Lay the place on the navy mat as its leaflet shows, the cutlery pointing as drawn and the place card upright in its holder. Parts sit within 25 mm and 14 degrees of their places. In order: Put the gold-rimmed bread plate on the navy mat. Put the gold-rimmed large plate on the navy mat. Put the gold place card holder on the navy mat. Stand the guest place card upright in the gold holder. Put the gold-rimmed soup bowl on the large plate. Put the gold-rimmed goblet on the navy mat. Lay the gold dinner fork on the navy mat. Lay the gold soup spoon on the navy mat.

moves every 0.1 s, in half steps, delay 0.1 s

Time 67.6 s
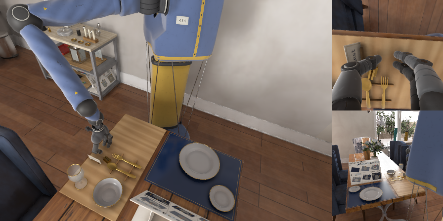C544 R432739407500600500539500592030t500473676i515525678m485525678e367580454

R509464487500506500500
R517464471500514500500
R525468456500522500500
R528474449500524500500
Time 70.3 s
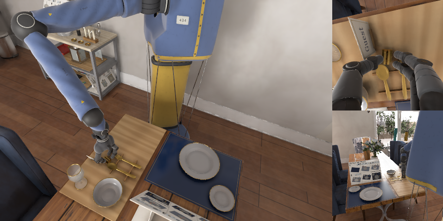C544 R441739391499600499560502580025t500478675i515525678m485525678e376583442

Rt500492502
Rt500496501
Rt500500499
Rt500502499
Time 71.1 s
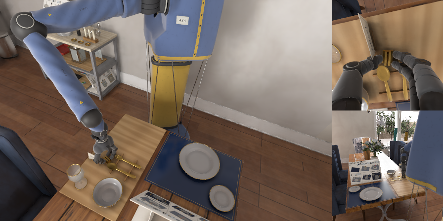C544 R440740391499600500560501580022t500477677i515521678m485521678e376583442

Rt500505500i500495500m500495500
Rt500505500i500495500m500495500
Rt500505500i500495500m500499500
Rt500502499i500498499m500498499
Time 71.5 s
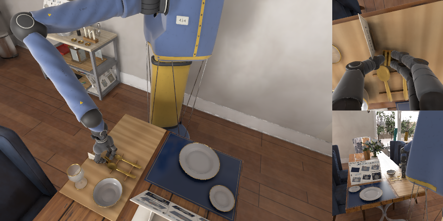C544 R440740391500600500560501580013t500482677i515517679m485517679e376583442

Rt500505498i500496498m500495498
Rt500509496i500493497m500492497
Rm500492497
Rt500510496i500492497m500491497
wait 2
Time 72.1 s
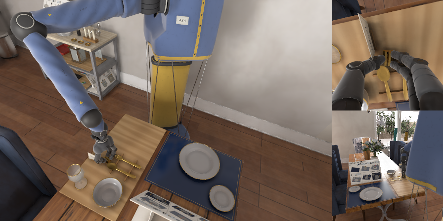C544 R440740391500600500560500580011t500483676i515517678m485517678e376583442

R501488502
R502480501
R510476499
R520478497500498500500
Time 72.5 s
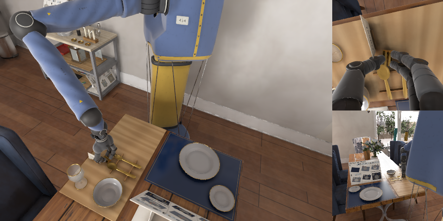C544 R441738391500600500560501580011t500483676i515517678m485516678e375582443

R539474490e520494474
R556470485500496500500e527490464
R571468479
R577468479500496500500
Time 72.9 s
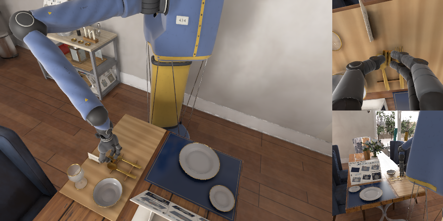C544 R450733388500600500558500581011t500483676i515517678m485516678e379580438

R581466478500496500500
R583464478500496500500
R585466477501494502500e555494444
R591466475500494500500e561494442
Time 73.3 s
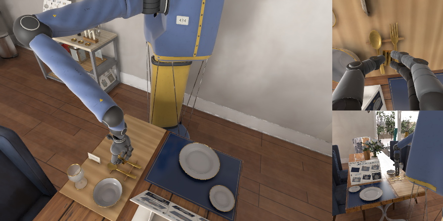C544 R467726383500600499556501583011t500483676i515517678m485516678e388580428

R593468475500494500500e560496446
R594472472500494500500e568498444
R597480474500494500500e572504445
R600486473500494500500e579508446
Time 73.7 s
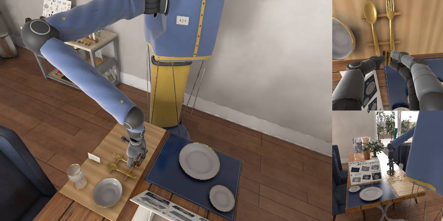C544 R488720376499600499552501585011t500483676i515517678m485516678e402578416

R600494471500494500500e585508446
R602500470500494500500
R602506472500494500500
R602514472500494500500
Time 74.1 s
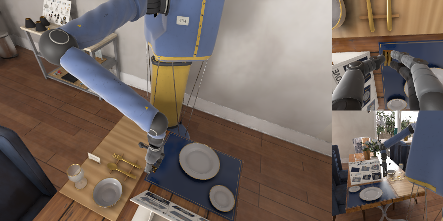C544 R510720370499600500548500588011t500483676i515517678m485516678e421580404

R602520472e595526462
R602526470498494499500e598526465
R600530471498494499500e596532472
R597534474498494499500e597532476
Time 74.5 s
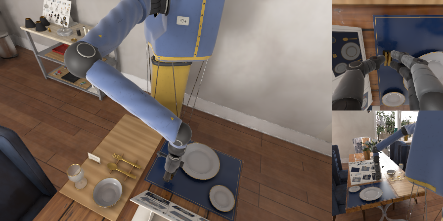C544 R532726363499600500544500590011t500483676i515517678m485516678e442585395

R593534475498494501500e597534482
R589532476498494501500e594536487
R575528480e579532493
R558524484498498499500e565526495
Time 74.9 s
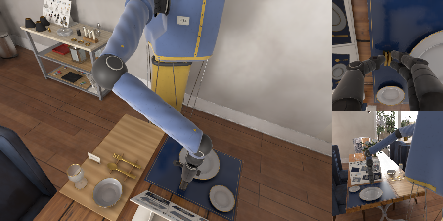C544 R552734357499600500540500592011t500483676i515517678m485516678e464592391

R535520491498498499500
R518520497
R508516500
R502512501
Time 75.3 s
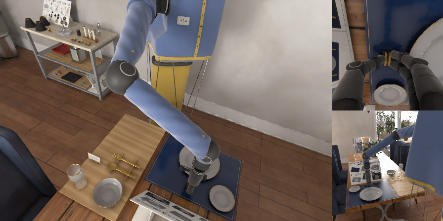C544 R559740355500600500539500592011t500483676i515517678m485516678e474596391

R501506502500500500500
hold
hold
Rt500507497i500494498m500494498
Rt500502499i500498499m500498499
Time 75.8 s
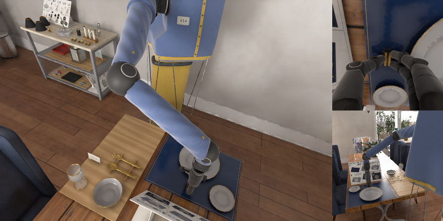C544 R559741355500600500539500592011t500483676i515516678m485516678e475598391

Rt500499500i500501500m500501500
Rt500498500i500502500m500502500
Rt500497500i500504500m500504500
Rt500496500i500505500m500504500
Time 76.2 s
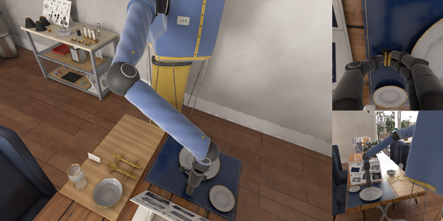C544 R559741355500600500539500592015t500480676i515518678m485518678e475598391

Ri500504500m500504500
hold
Rt500499500
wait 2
R501490502
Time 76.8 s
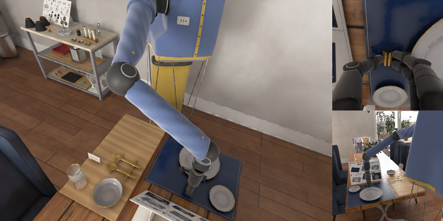C544 R559741355500600500539500592023t500476677i515522678m485522678e475598391

R499482502
R483478507
R464476512
R440474516
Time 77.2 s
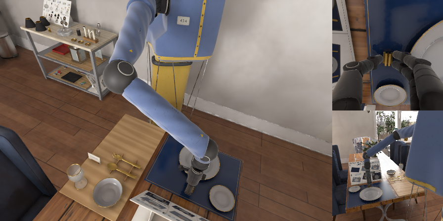C544 R556738355499600500540501592023t500476677i515522678m485522678e472596391

R423472523
R412470526e414472513
R405468526
R403468526
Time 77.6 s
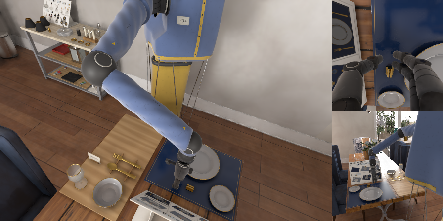C544 R538732360500600499539501592023t500476677i515522678m485522678e455590392

R402472529
R403472526e411476530
R399474525e413470532
R402476527e411478539
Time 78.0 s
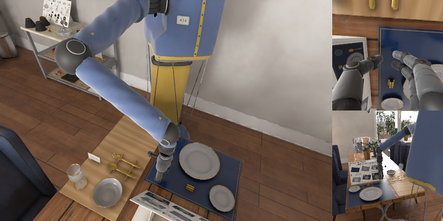C544 R516726365500600499539501592023t500476677i515522678m485522678e434584398

R402478529e416484541
R402480527e417480545
R400484527501500502500
R400486527
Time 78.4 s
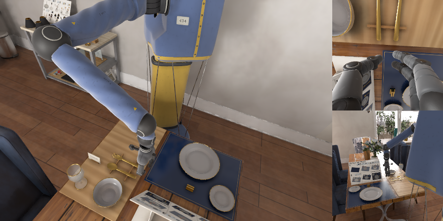C544 R494722371500600500539500592023t500476677i515522678m485522678e414579408

R402486527
R402490527e428488557
R398492528e429488561
R398494528e430490564
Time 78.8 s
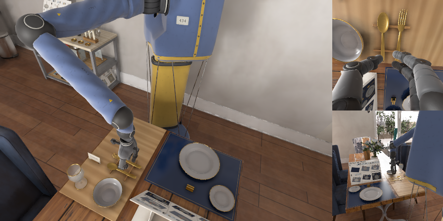C544 R472720376500600500539501592023t500476677i515522678m485522678e396576420

R400498527e435494565
R400498527e436494569
R400500529e440498570
R400498527e443494571
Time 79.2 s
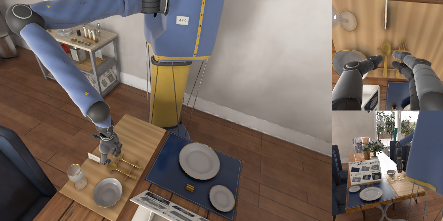C544 R449720382500600500539500592023t500476677i515522678m485522678e380573435

R400500527e450496567
R411500524e457494561
R427498522
R450498516
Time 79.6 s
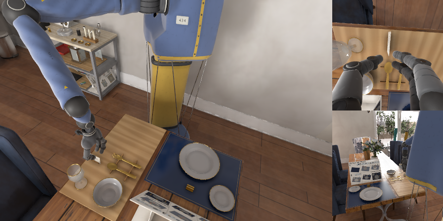C544 R429721387500600500539500592023t500476677i515522678m485522678e369572450

R470498510
R489496505
hold
hold
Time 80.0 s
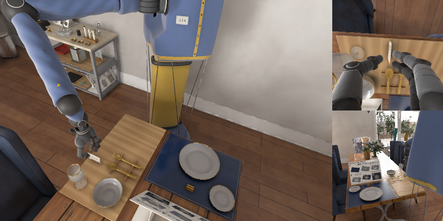C544 R423721388500600500539500592023t500476677i515522678m485522678e366572455

R503498503
hold
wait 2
R504506507
R505520511
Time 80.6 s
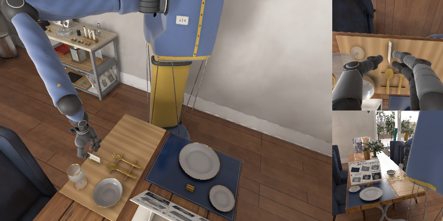C544 R423721388500600500540500592023t500476677i515522678m485522678e366572455

R506538513
R508550512499500498500
R504542507
R503528503
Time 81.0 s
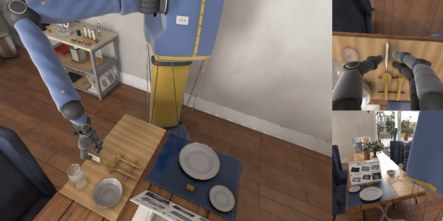C544 R424731391500600500539500592023t500476677i515522678m485522678e367575453

R501512504
hold
hold
hold
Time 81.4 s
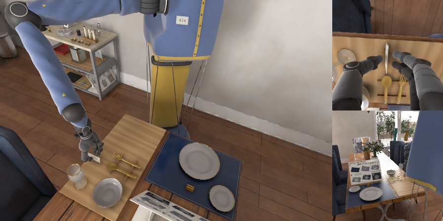C544 R424734391500600500539500592023t500476677i515522678m485522678e368577452

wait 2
Rt500505500i500495500m500495500
hold
Rt500505500i500495500m500495500
Rt500505500i500495500m500495500
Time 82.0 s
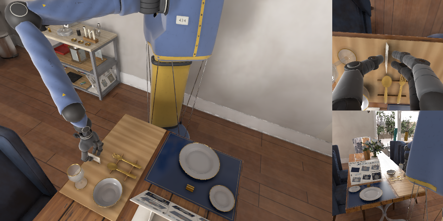C544 R424734391500600500539500592017t500480677i515519678m485519678e368577452

Rt500505500i500495500m500495500
Rt500505500i500495500m500495500
Rt500505500i500495500m500495500
Rt500505500i500495500m500495500
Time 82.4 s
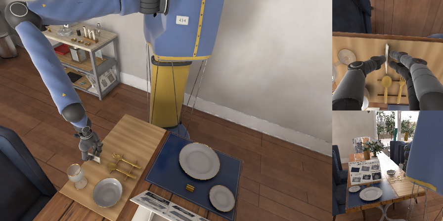C544 R424734391500600500540500592005t500486677i515514678m485513678e368577452

Rt500502500i500495500m500495500
Rt500501499i500499499m500499499
Rt500504498i500498499m500498499
Rt500507497i500497498m500496498
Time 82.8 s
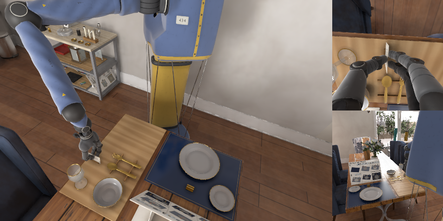C544 R424734391500600500539500592000t500488677i515509678m485509678e368577452

Rt500508497i500496498m500495498
Ri500495498
Rm500494498
R502492501
R502482501
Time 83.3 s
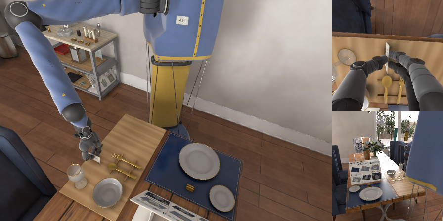C544 R424734391500600500539500592000t500490676i515509678m485509678e368577452

R501468504
R501452504
R506448500
R514458496
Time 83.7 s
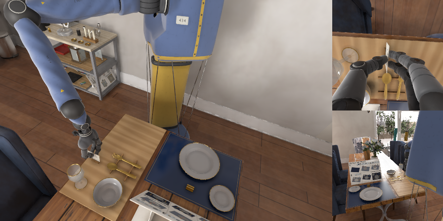C544 R424728391500600500539500592000t500490676i515509678m485509678e366575455

R531468494
R553474488
R574476482
R595476476502500499500e542498435
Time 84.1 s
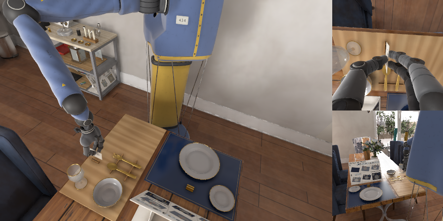C544 R430721389500600500540500592000t500490676i515509678m485509678e367573453

R601480475e552500426
R602480472e558502424
R605482474e559506428
R607482475502500499500e565504426
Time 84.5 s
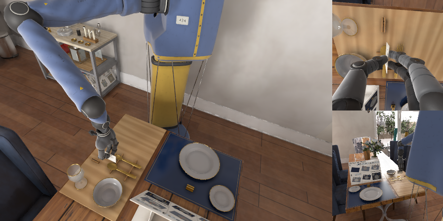C544 R451717383500600501540499592000t500490676i515509678m485509678e378573438

R607486475e569504427
R609488473e570506431
R607492473e573510435
R607494473e575510438
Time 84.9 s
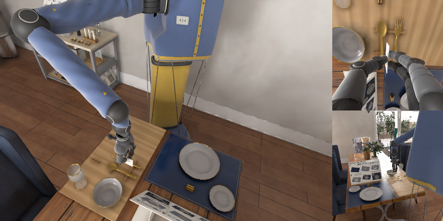C544 R474714377501600501540498592000t500490676i515509678m485509678e393574422

R607496473499500498500e577512442
R605498474e580516445
R605502476502500499500e587516445
R605504476e590516449
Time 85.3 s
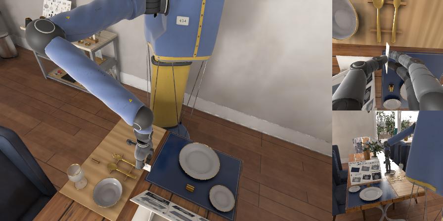C544 R497714371501600502540498592000t500490676i515509678m485509678e411576409

R607508475e587522456
R605510476499502498500e590522459
R603512474
R605512474
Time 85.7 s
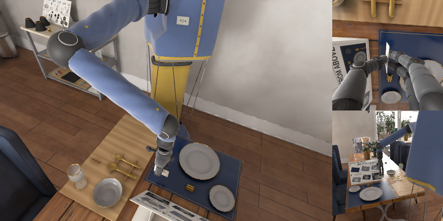C544 R520716365501600503540497591000t500490676i515509678m485509678e432579398

R603514476
R601516477
R593516477499500498500
R585516479e588520482
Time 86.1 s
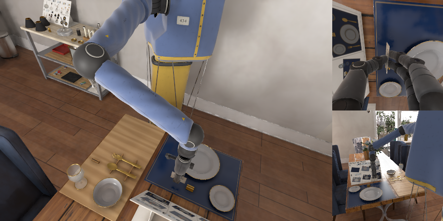C544 R543720359501600503540496591000t500490676i515509678m485509678e453584392

R566514484
R547514491
R524516498
R508516500
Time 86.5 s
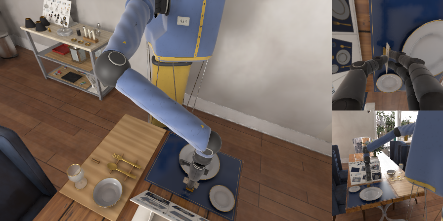C544 R558724355502600504540496591000t500490676i515509678m485509678e468588390

R501512502500500500500
hold
hold
hold
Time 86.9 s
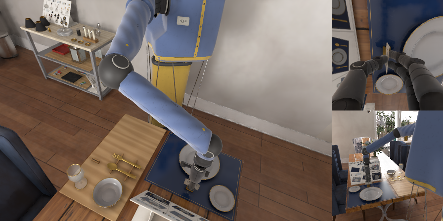C544 R559727355502600504540496591000t500490676i515509678m485509678e470590390

hold
hold
R502498501
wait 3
R499498502504498499500
R498502501511496495500
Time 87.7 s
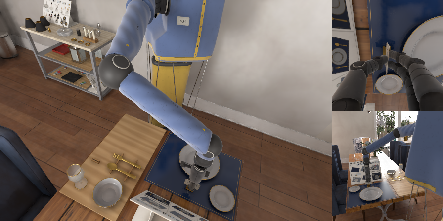C544 R559727355502600504540495592000t500490676i515509678m485509678e470590390

R498504499513496494500
R500502500
R502500501
R501502504
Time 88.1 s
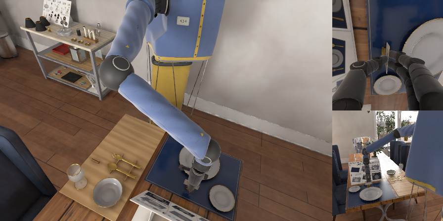C544 R558728354505599511538488592000t500490676i515509678m485509678e470592390

R501504502
R501506502
R501508502
R502508501
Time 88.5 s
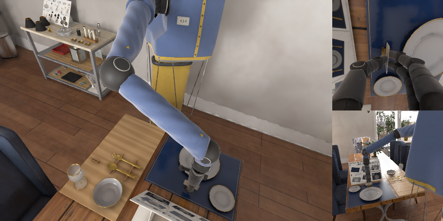C544 R558730354505599511538488592000t500490676i515509678m485509678e470593390

R503508503
R501506504
R501506504
R501506502
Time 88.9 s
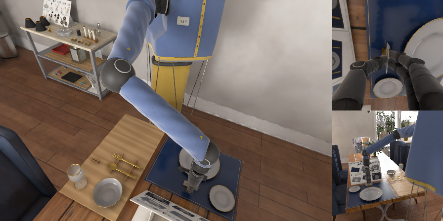C544 R558732354505599511538488592000t500490676i515509678m485509678e471594390

hold
R502500501
hold
R501498502
R501498502
